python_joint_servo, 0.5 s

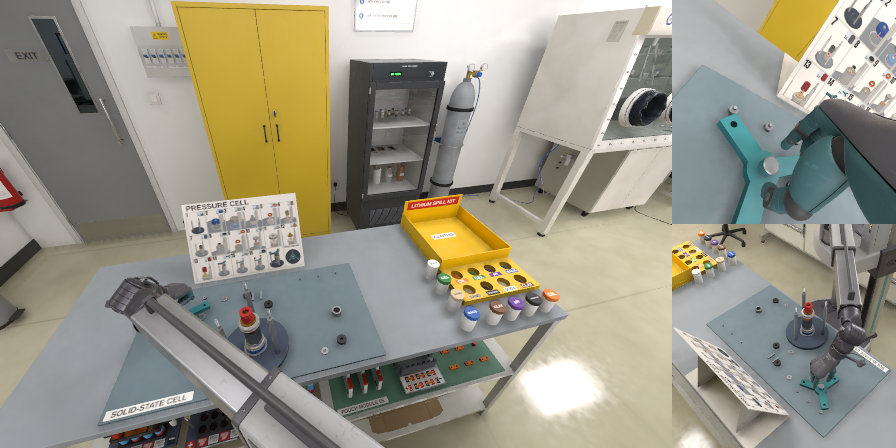R joints -61 90 307 -33 -72 65, 543 708 57, 0 -1 -100, 100 3 0, 24, tips 15 18 122, 15 78 123, 6 37 87, -9 31 78, -18 32 70. Torso joints 609. Base. Camera 41 178 757, 82 4 -57, 5 -100 0
arm.servo_j([-1.064, 1.570, 0.307, -0.579, -1.260, 1.128])
arm.gripper.move(0.024)
arm.move_thumb(0.015, 0.018, 0.122)
arm.move_index(0.015, 0.078, 0.123)
arm.move_middle(0.006, 0.037, 0.087)
arm.move_ring(-0.009, 0.031, 0.078)
arm.move_little(-0.018, 0.032, 0.070)
torso.move(0.609)
base.move(0.000, 0.000, 0.000)

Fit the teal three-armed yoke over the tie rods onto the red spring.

arm.servo_j([-1.064, 1.546, 0.310, -0.583, -1.239, 1.142])
arm.gripper.move(0.016)
arm.move_thumb(0.015, 0.022, 0.122)
arm.move_index(0.015, 0.070, 0.123)
